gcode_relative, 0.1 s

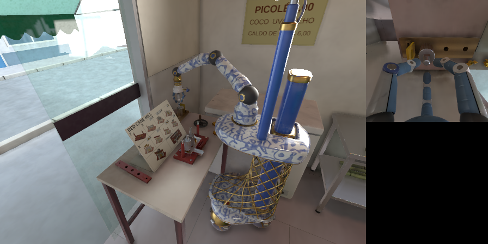R 617 -145 151, 0 0 -100, 50 86 -1, 31, tips 0 -24 146, 20 12 147, -20 12 146. Base. Camera -50 1011 772, 41 -74 -53, -89 -46 -4

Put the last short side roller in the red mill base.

G91 G1 X0.7 Y0.2 Z-5.5 A0.0 B0.0 C0.0 S31.0
